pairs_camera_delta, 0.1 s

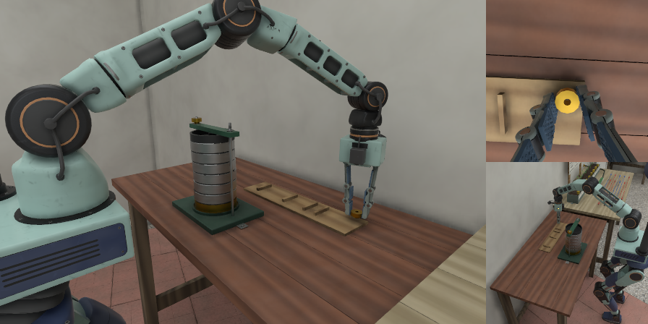R 293 117 774, 2 96 27, 82 14 -55, 28. Base. Camera 373, -2 -96 -27

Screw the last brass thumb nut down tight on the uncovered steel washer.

position x=-7 y=-30 z=-8 rotation rx=+0.0 ry=-2.7 rz=-0.8 grip=-27 | base forward=+0 left=+0 turn_left=+0.0
